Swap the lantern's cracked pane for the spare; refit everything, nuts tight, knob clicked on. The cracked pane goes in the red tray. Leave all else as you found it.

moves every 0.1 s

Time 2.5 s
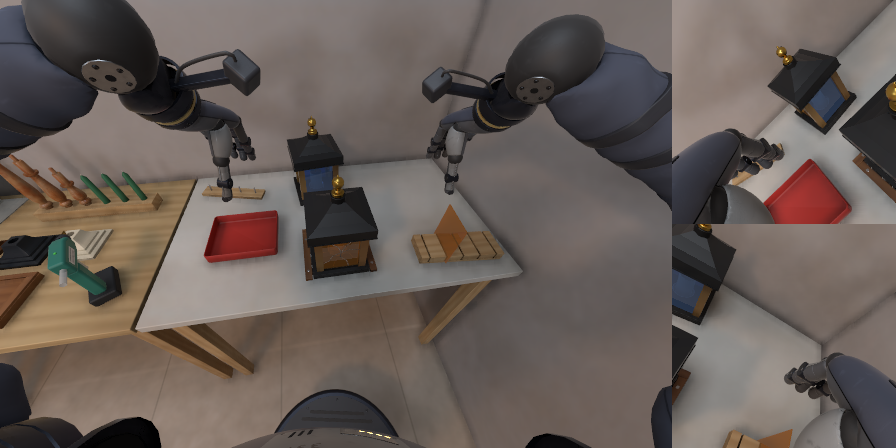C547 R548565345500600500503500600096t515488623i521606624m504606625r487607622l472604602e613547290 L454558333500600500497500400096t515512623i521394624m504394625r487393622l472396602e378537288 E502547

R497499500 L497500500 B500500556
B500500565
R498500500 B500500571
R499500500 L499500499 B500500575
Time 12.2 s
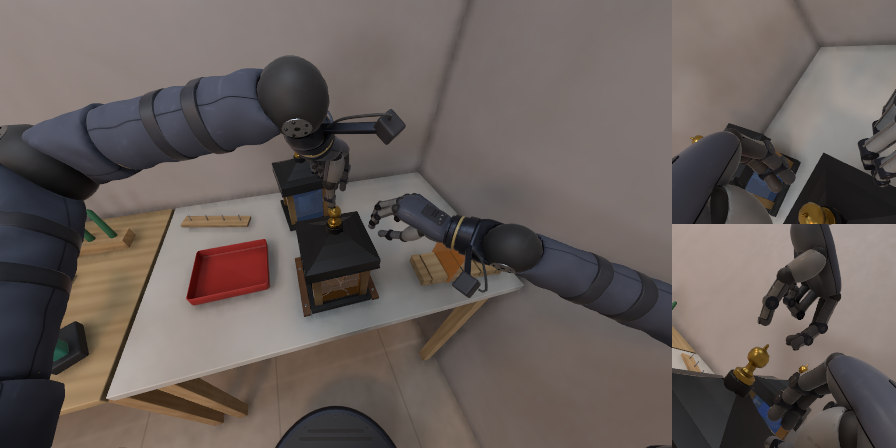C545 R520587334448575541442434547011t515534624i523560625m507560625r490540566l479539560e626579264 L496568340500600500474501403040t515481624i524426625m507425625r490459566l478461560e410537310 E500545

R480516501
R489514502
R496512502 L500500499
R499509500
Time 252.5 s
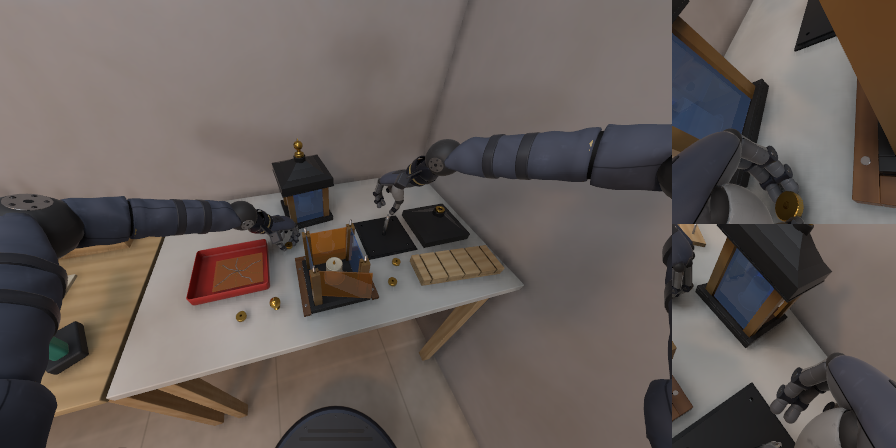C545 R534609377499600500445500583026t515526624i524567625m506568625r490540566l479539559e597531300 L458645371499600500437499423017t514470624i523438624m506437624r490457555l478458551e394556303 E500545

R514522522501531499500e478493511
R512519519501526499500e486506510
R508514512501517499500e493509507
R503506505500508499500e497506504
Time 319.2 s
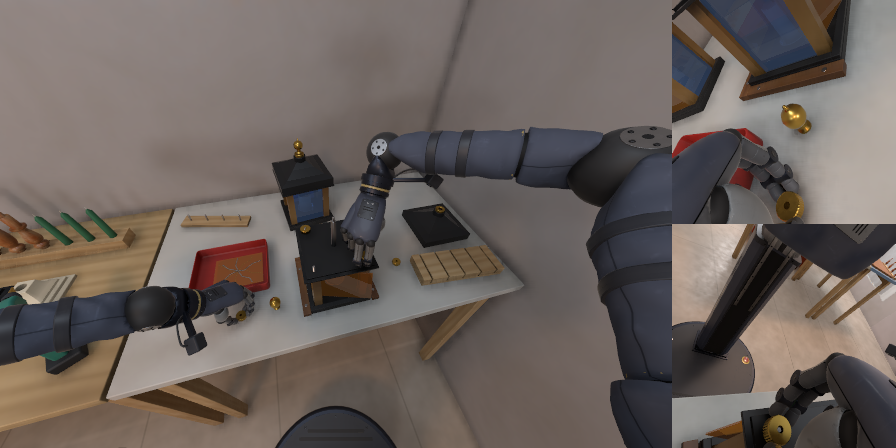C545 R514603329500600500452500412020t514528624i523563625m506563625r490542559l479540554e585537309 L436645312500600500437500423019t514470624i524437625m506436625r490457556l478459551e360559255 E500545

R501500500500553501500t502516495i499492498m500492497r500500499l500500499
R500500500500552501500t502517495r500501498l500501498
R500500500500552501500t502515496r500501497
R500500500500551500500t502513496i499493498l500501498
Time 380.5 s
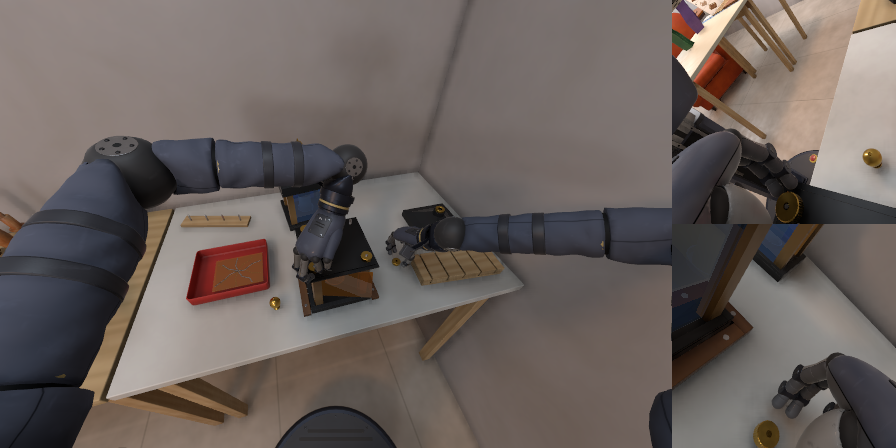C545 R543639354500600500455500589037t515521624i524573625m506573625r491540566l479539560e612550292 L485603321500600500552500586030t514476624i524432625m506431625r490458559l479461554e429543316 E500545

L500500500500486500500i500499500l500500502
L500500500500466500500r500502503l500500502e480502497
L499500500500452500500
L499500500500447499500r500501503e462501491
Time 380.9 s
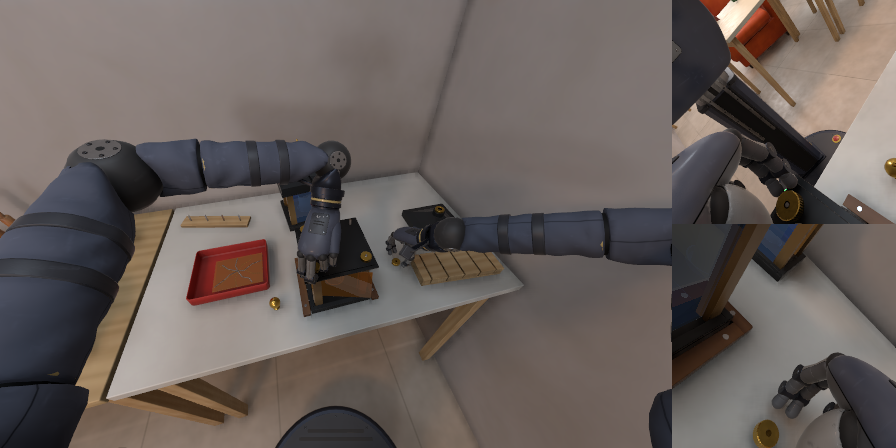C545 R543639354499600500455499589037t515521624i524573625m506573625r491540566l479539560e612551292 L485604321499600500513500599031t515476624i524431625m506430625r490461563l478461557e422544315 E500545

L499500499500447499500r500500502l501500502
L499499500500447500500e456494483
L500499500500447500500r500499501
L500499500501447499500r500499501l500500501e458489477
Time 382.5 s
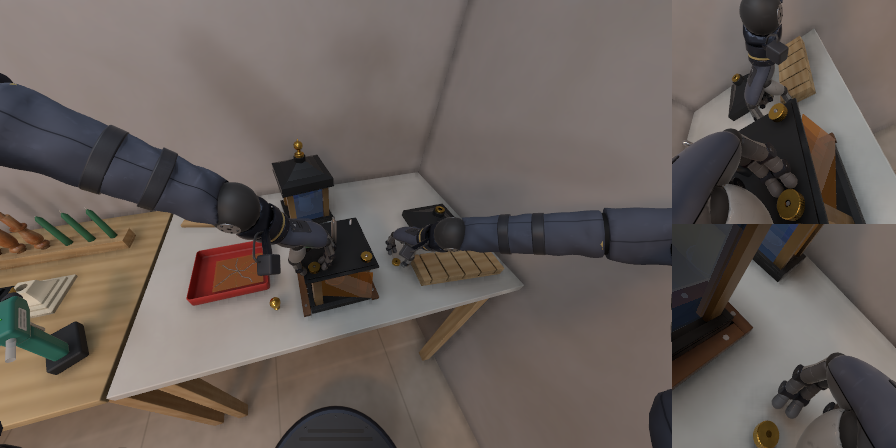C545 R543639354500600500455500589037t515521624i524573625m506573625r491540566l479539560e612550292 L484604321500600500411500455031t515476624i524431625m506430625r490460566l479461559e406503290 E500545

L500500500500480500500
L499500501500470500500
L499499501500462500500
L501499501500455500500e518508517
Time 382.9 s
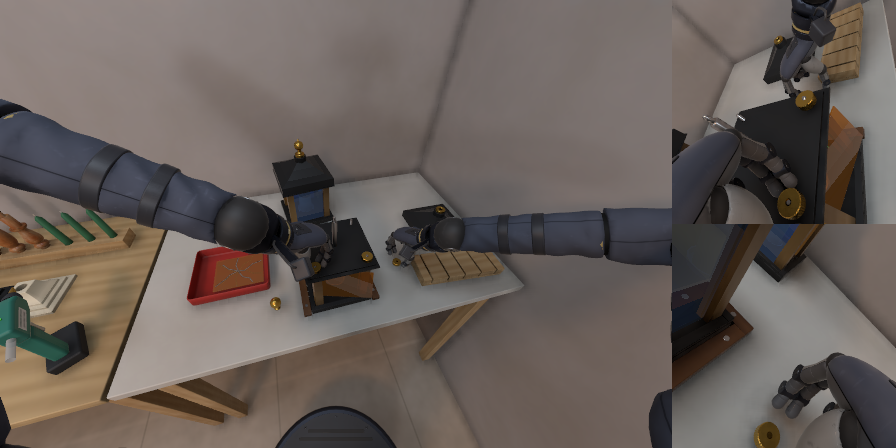C545 R544639354500600500455500589037t515521624i524573625m506573625r491540566l479539560e613551292 L485604321500600499438499422031t515476624i524431625m506430625r490460566l479461559e401513294 E500545

L502500500501450500500
L502500499501448500500e549494519
L501500500500447500500
L500500500500447501500
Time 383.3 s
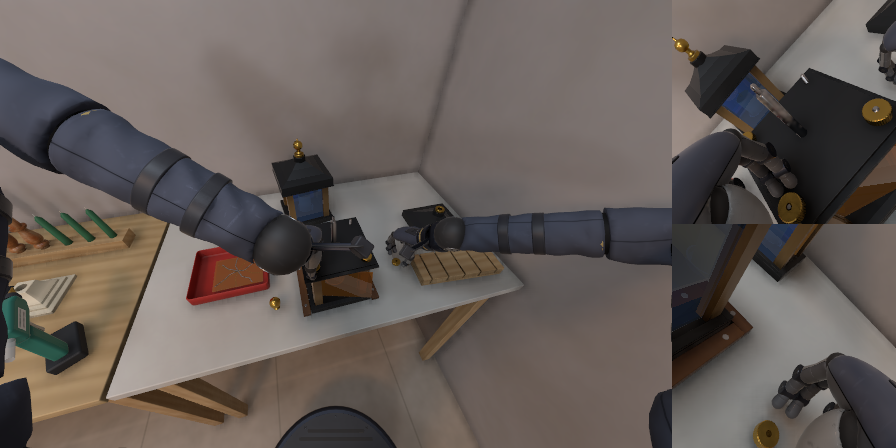C545 R543639354500600500455499589037t515521624i524573625m506573625r491540566l479539560e612550292 L485603322501600500508500400031t515476624i524431625m506430625r490460566l479461559e418512302 E500545

L500501499499447501500e544512518
L500501499499447501500
L500501499499446501500
L500501499500446501500e532507506
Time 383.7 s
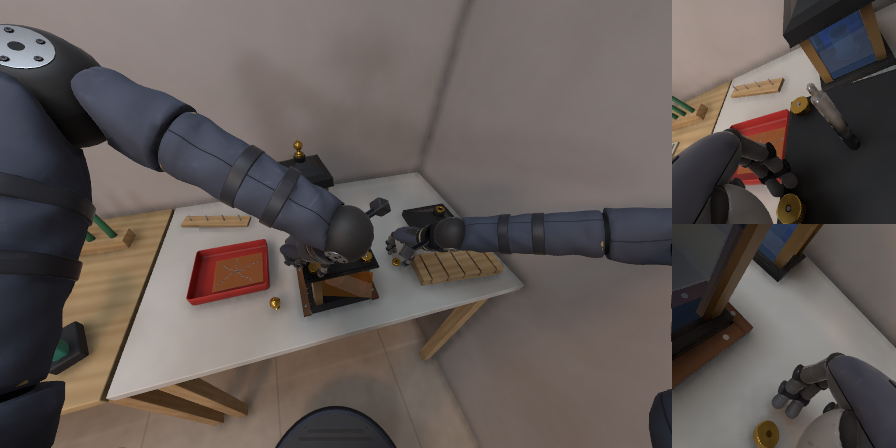C545 R543639354500600500455500589037t515521624i524573625m506573625r491540566l479539560e612551292 L485603322500600500576500434031t515476624i524431625m506430625r490460566l479461559e434517308 E500545

L500501499499447500500t500498500i500502500m500502500e527503502
L500500498499453500500t500495500i500505500m500504500e533482490
L500500498499459500500m500504500e548460473
L500499500500464500500t500501500i500504500m500505500e551460467
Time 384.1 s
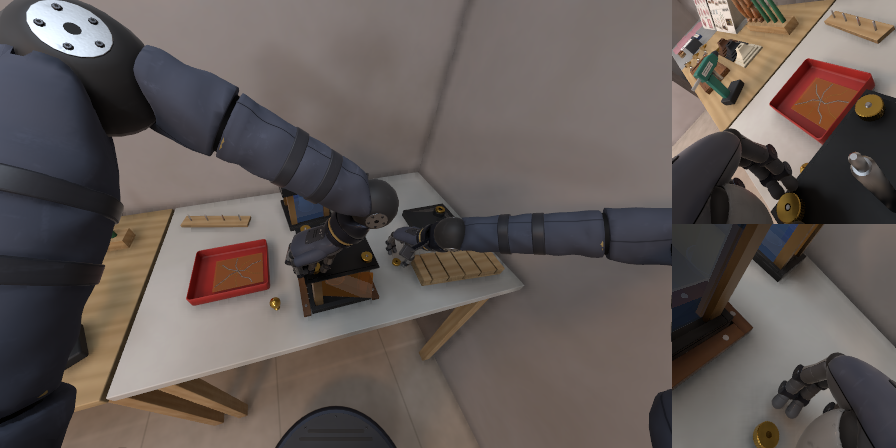C545 R543639354500600500455500589037t515521624i524573625m506573625r491540566l479539560e612550292 L485604321500600499600500499025t514474625i524435625m506434625r490460566l479461559e450510303 E500545

L501498501501477500500t501488497i499504499m500504499r500500499l500500499e532479478
Lt504471489i498512496m499511495r500500497l500500498
Lt505462483i497519493m499517492l501500497
Lt505466485r500500497
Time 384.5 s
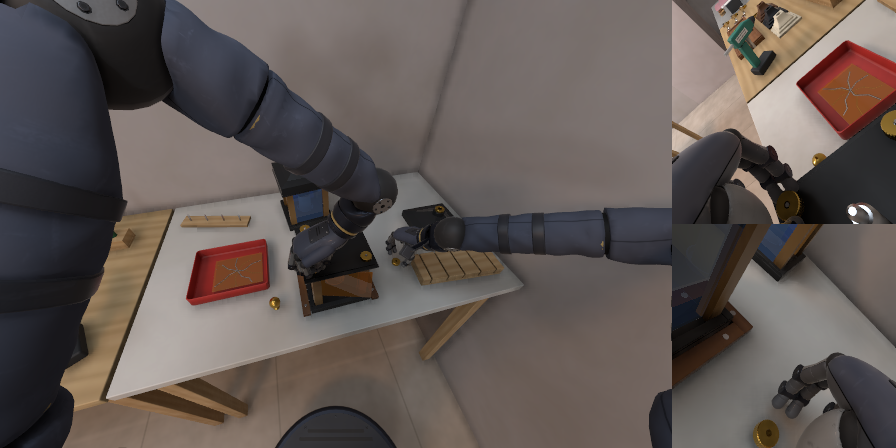C545 R543639354499600500455500589037t515521624i524573625m506573625r491540566l479539560e612550292 L485604321500600500598500519017t514469623i523437625m506437624r490460563l479461558e457504298 E500545

L498500500500504500500t506462481i497520492m499518491r500500497l501499497
L498500500500522500500t506465484i498517493m500515493r500500497e484505508
L498500500499541500500t505471488i498513495m500511495r500500497l500500498e466514517
L498500500499551500500t502477491i499511496m501508496r500500497l500500498e460516517
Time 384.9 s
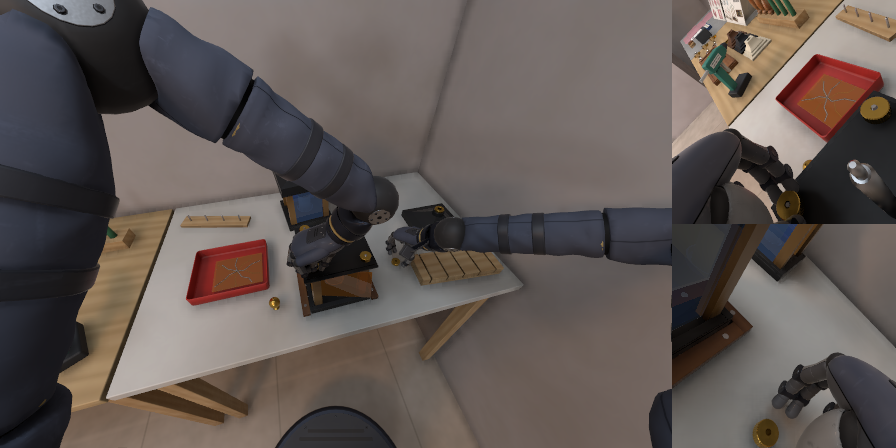C545 R543639354499600500455499589037t515521624i524573625m506573625r491540566l479539560e611550293 L484604321500600499599500489017t516469624i524437625m506438624r490460560l479460554e450507302 E500545

L498500501500553500500t500482495i498508498m500506498l500500498e458517515
L498500501501554500500t499486496i499506498m501503499r500499498l500499498e455519513
L499500501500554500500t499488497i499504499m500502499l500499498e451521510
L499500501500553500500t499491497i500503499m500501499r500499499
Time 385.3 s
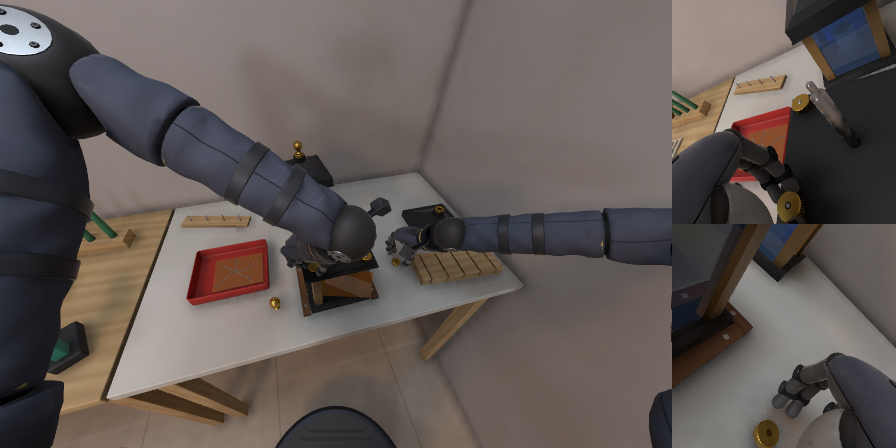C545 R543639354499600500455499589037t515521624i524573625m506573625r491540566l479539560e612551293 L485604321499600499563500422018t515471624i523437625m506437624r490459557l479459552e432515307 E500545

L499500501500553499500t499490497i499504499m500502499r499499499l500499499
L499500500501553499500t500483495i499507498m500504498r499499499
L499500500501554500500t501477492i499510497m500507497r499499499e446505483
L499500501500554500500t501474490i498512496m500510496r500498499
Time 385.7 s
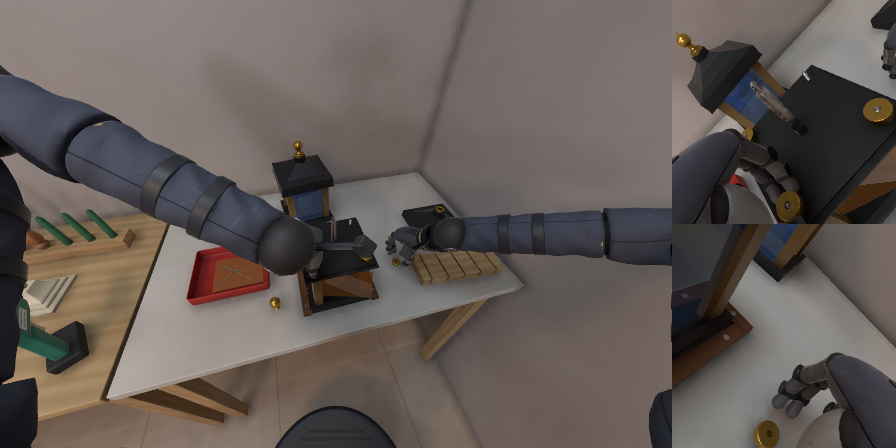C545 R543639354499600500455499589037t515521624i524573625m506573625r491540566l479539560e612551293 L485604321500600500491500400018t515470624i524437625m506437624r490458556l478458551e411517303 E500545

L499500501500553500500e452506478
L499500501500547499500i498513496
L499500500500542500500t500476492
L499500500500538500500t500479493i498512496m500509497e493488487
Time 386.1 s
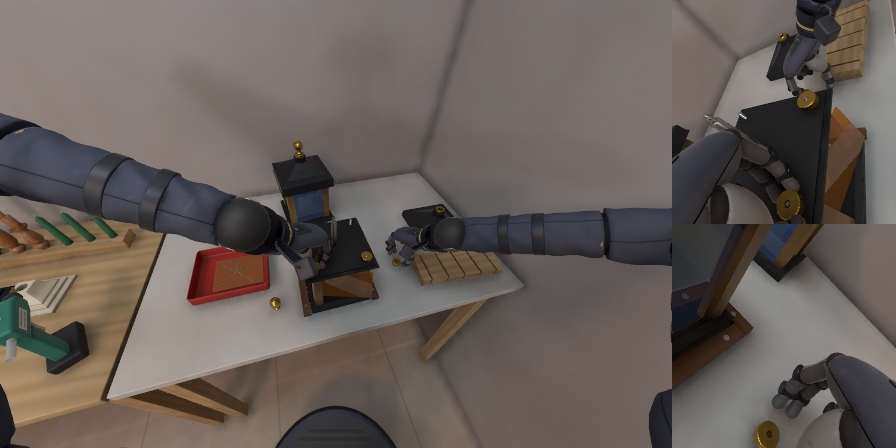C545 R543639354500600500455499589037t515521624i524573625m506573625r491540566l479539560e612551293 L485604321499600500429499429017t515469623i524437625m506437624r490457556l478458551e397518295 E500545

L500500500500531499500t500481493i498511496m500508497
L500500501500525499500t500484495i498509497m500507498e499496496
L500500501500523499500t499488496i499507498m500505498e489518502
L500500501500523499500t499488497e480536506
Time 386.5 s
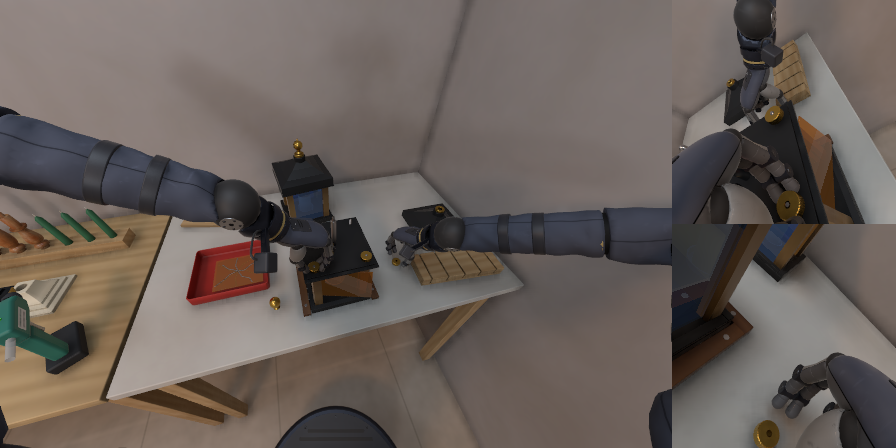C545 R543639354499600500455499589037t515521624i524573625m506573625r491540566l479539560e612550293 L485603321499600500407499463018t515470624i524437625m506437625r490457556l478458551e395517293 E500545

L500500501500527500500e479551510
L500500501500533500500t500486496e485557512
L499500500500538500500m500506498
L500500500500544500500
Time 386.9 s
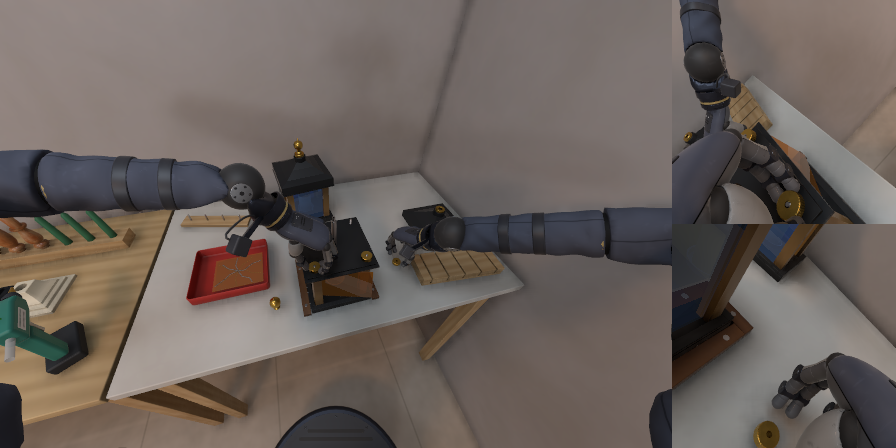C545 R543639354500600500455499589037t515521624i524573625m506573625r491540566l479539560e612550292 L485603321500600500400500508018t515469624i524436625m506436625r490457556l478458551e389538298 E500545

L500500500500549500500t500487496i498508498e523524522
L500500500500552500500
L500500500500553500500e537512524
L500500500500554500500t500488497m500506498
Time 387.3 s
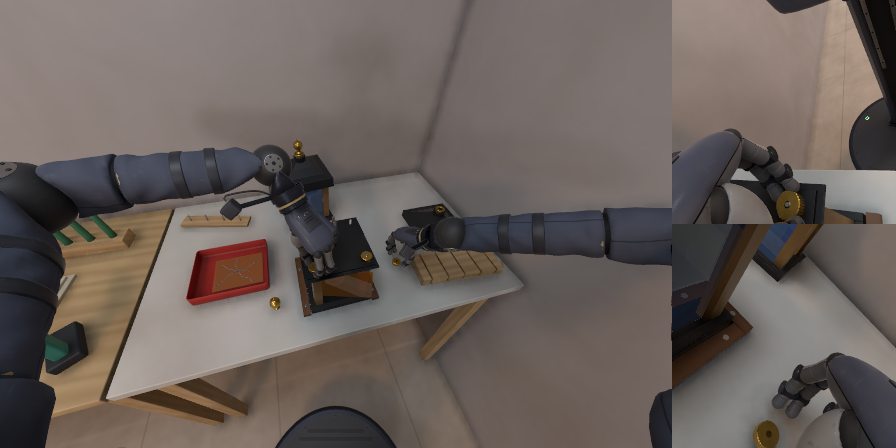C545 R543639354500600500455500589037t515521624i524573625m506573625r491540566l479539560e612550292 L485603321500600500432500573018t514469624i524437625m506436625r490457556l478458551e401546307 E500545

L500500500500554501500t500489497i499507498e546503521
L500500500500553501500m500505498
L500500500500553501500t500490497i499506498e542498513
L499500499500553501500t500491497e539490509
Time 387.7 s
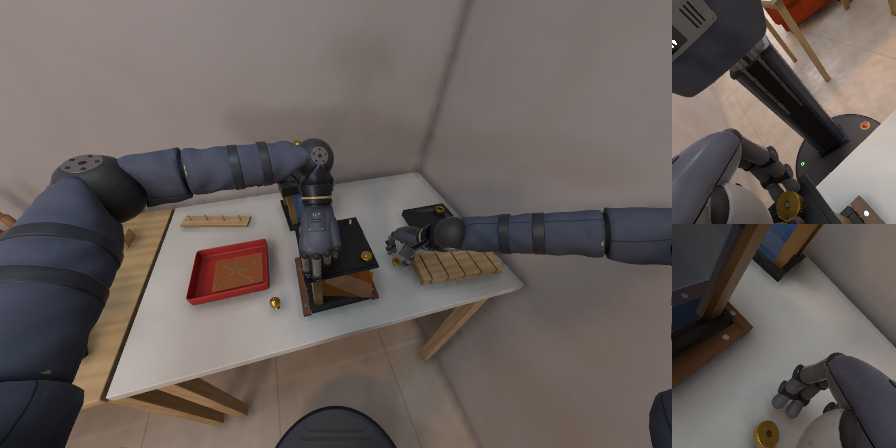C545 R543639354500600500455500589037t515521624i524573625m506573625r491540566l479539560e612550292 L485604321500600500503500600018t514470624i524437625m506436625r490457556l478458551e419548314 E500545

L499500499501551501500t500492498i499505499m500503499e537483506
L499500500500535501500t500496500i500502500m500501500
L499500500500515500500t500499500i500499500m500499500
Lt500501500i500498500m500498500
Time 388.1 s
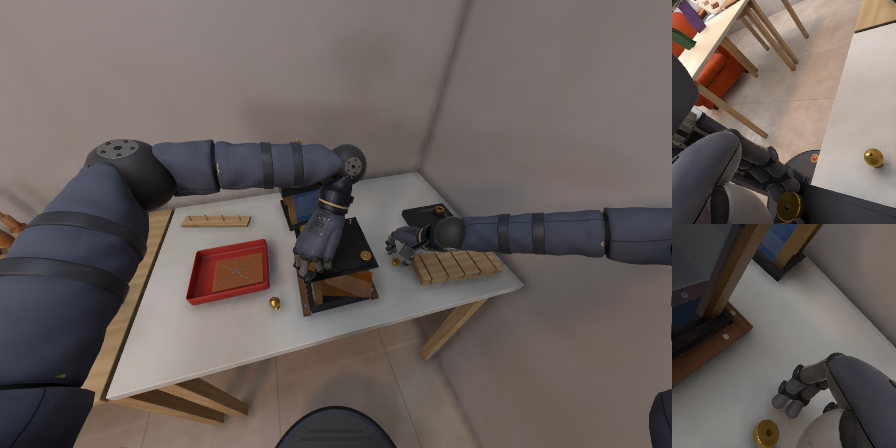C545 R543639354499600500455499589037t515521624i524573625m506573625r491540566l479539560e611550293 L484603321500600500552500586020t514471625i524437626m506436625r490457556l478458551e428544316 E500545

L499501500t500502500i500496500m500497500
Lt500503500i500495500m500496500
Lt500503500m500496500
Li500497500m500498500r500501501l500500501
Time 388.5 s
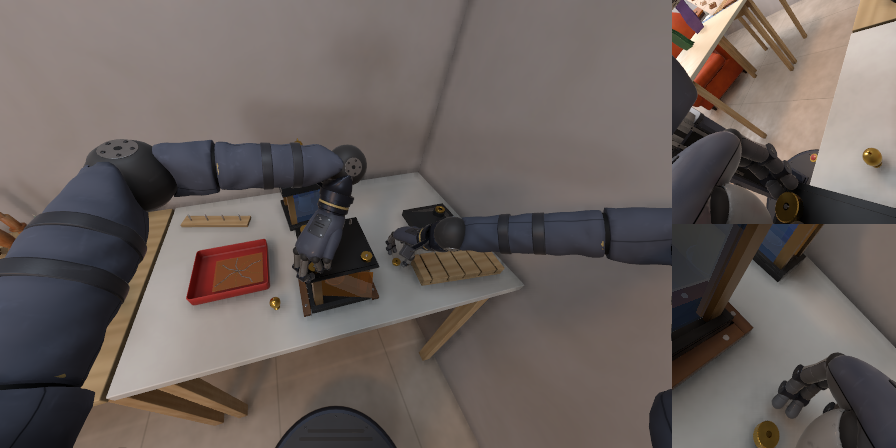C545 R543639354499600500455499589037t515521624i524573625m506573625r491540566l479539560e612550292 L485604321500600500552500586028t514474625i524432625m506432625r490457556l478458551e429544316 E500545

Lt501502500m500499500r500502503l500501504
Lt501501500r500501503l500501503
L500500500500499500500r500502506l501502505
L500500500500483500500m500499500r500500504l500500503e493498499
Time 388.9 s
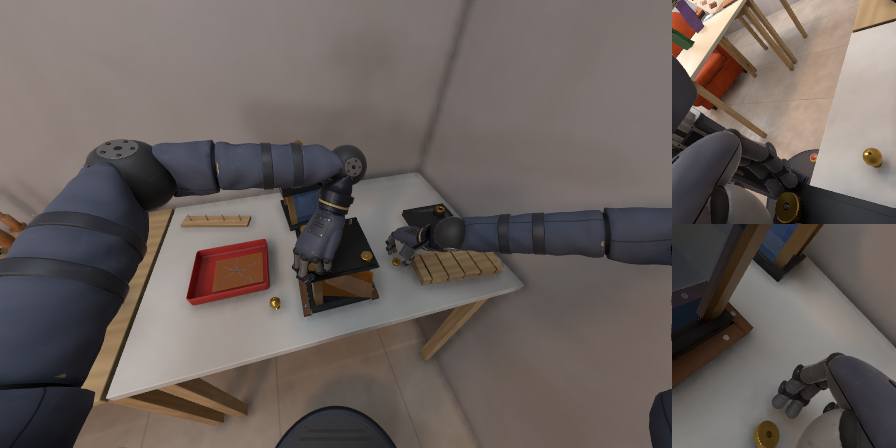C545 R543639354500600500455500589037t515521624i524573625m506573625r491540566l479539560e612550292 L485604321500600500551500586030t515476624i524430625m506431625r490459560l478460555e429544316 E500545

L500500500500462500500r500501503l500500503
L499499500500450500500r500500502l500500502e466502493
L498500500500447500500r500500502e461500490
L499500500500446500500r500500502
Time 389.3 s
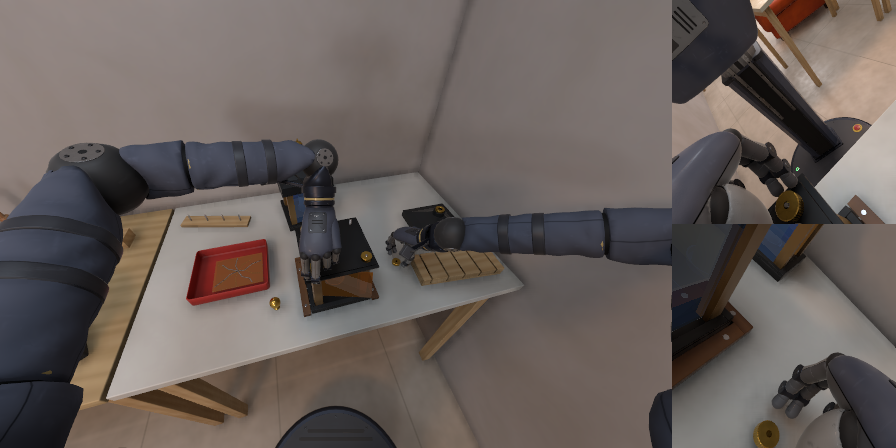C545 R543639354499600500455500589037t515521624i524573625m506573625r491540566l479539560e612551292 L485604321499600500490500599031t515476624i524430625m506430625r490459564l478460558e417544313 E500545

L500499500500446499500r500500502l501500501e456497483
L500499499500447499500
L499499500501447499500e459490477
L500499500501447499500l500501501
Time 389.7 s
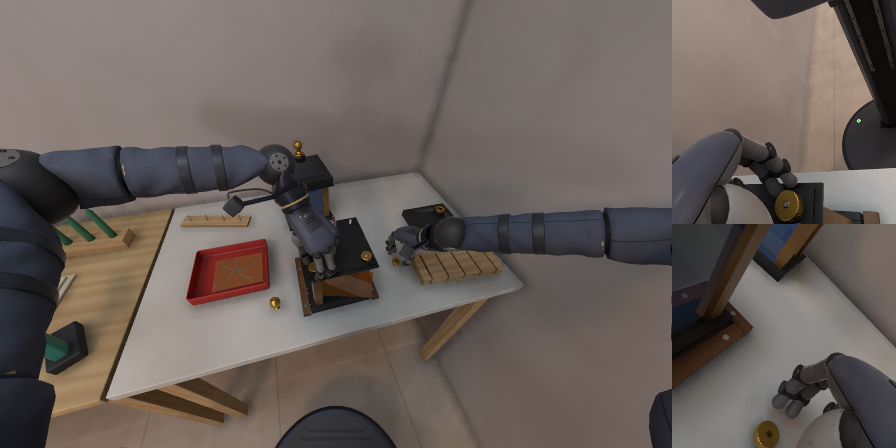C545 R543639354499600500455500589037t515521624i524573625m506573625r491540566l479539560e612550292 L485604321499600500423499563031t515476624i524430625m506430625r490459566l479460559e399542305 E500545

L500499499500447499500e471476475
L500499499500453499500
L500499499501460499500
L501499500501465499500
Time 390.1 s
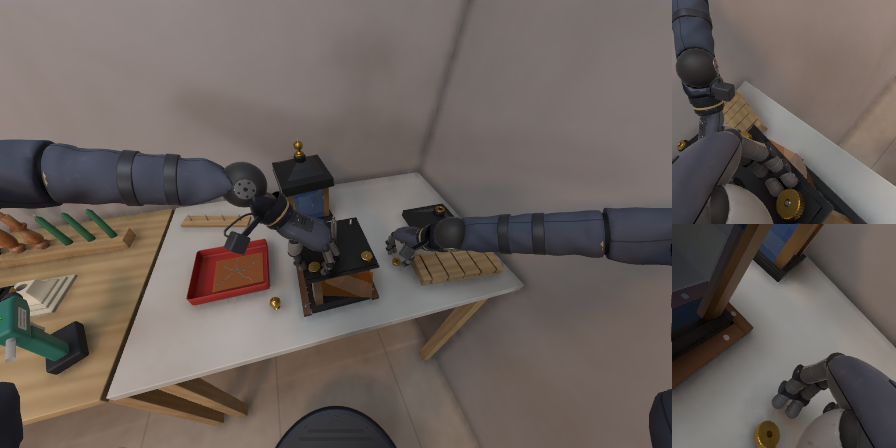C545 R543639354499600500455500589037t515521624i524573625m506573625r491540566l479539560e612550293 L485604322499600500400499500031t515476624i524430625m506430625r490459566l478461560e391531297 E500545

L501499500500471500500e514454489
L501500499500477500500e523451490
L500500500500481500500e528454490
L500500500500483500500e527463492
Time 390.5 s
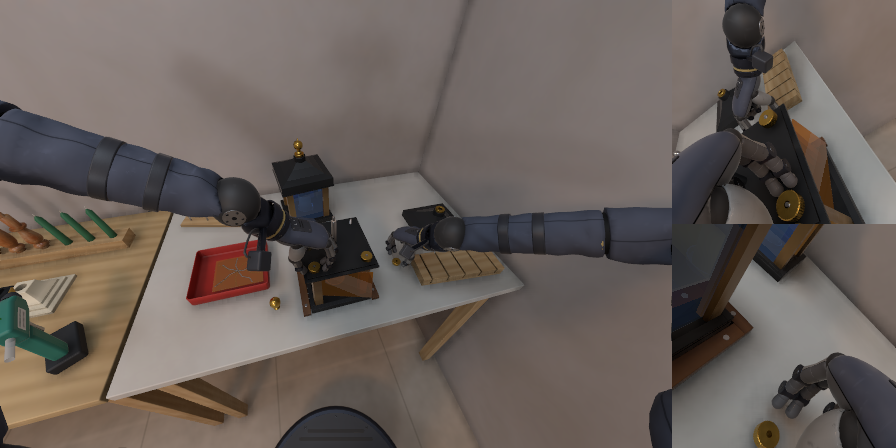C545 R543639354500600500455500589037t515521624i524573625m506573625r491540566l479539560e612550292 L485604322500600500407500464031t515476624i524430625m506430625r490459566l478461560e399512292 E500545

L499499499500483500500e515481496
L499500498499483500500
L500501500500476500500e481530509
L500500501500465500500e479545516
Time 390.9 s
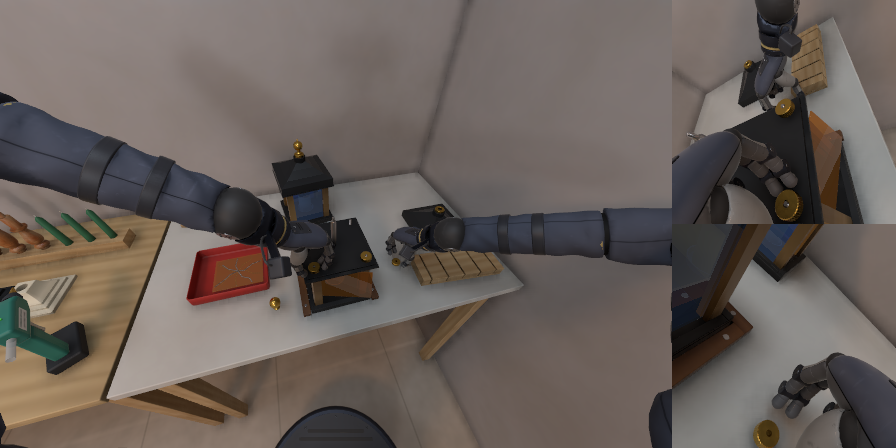C545 R543639354499600500455499589037t515521624i524573625m506573625r491540566l479539560e612551293 L485604321499600499420499440031t515476624i524430625m506430625r490459566l478461560e399512293 E500545

L499499502501456500500
L500499502501451500500
L502500500501448500500
L502500499500447500500e552494522
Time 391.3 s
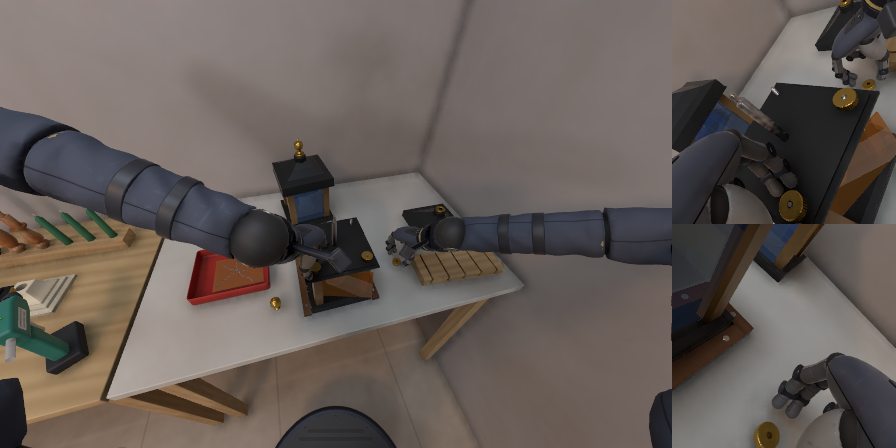C545 R543639354500600500455500589037t515521624i524573625m506573625r491540566l479539560e612550292 L485604322500600500467500405031t515476624i524430625m506430625r490459566l478461560e406520301 E500545

L501500500500447501500
L500500500500447501500e554496516
L500501499500447501500
L500500499499446501500e542505510
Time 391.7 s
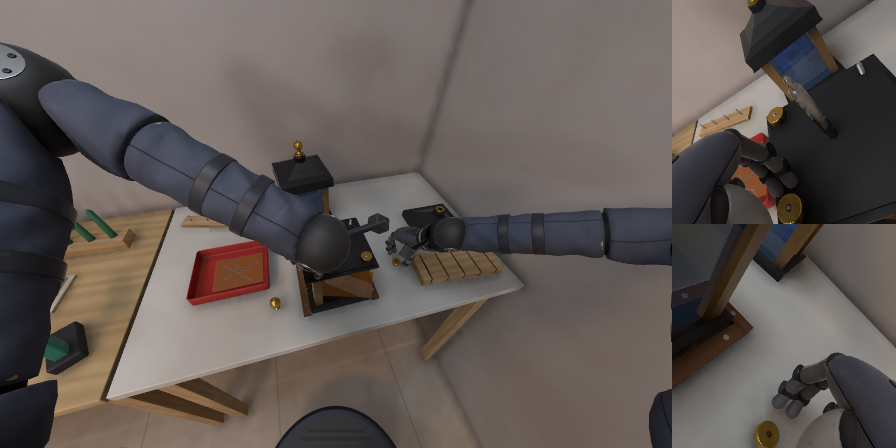C545 R543639354500600500455500589037t515521624i524573625m506573625r491540566l479539560e612551292 L485604322501600501543500410031t515476624i524430625m506430625r490459566l478461560e427519308 E500545

L500501499499446501500e538501505
L500500499499447501500
L500500498499450501500t500495500i500505500m500504500e528494498
L500501498499457500500e542464480
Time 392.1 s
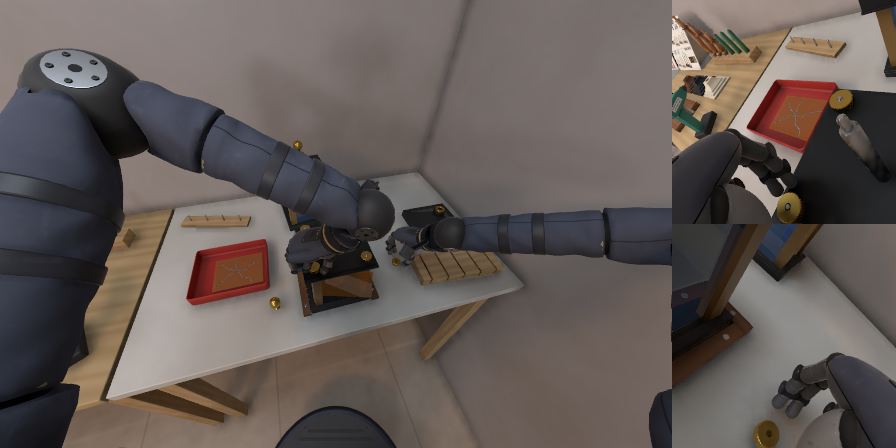C545 R543639354500600500455500589037t515521624i524573625m506573625r491540566l479539560e612550292 L484604321500600500597500474029t515475625i524431626m506431625r490459566l478461560e440519310 E500545

L500500500500463500500t500495500i500506500m500504500e552450466
L500499501501468500500t501498500i500501500m500499500e547463468
L500499501500481500500t503486496i499506498m500505498r500500499l500500498e526484482
Lt504474491i498512496m499511496r500500497l501500497
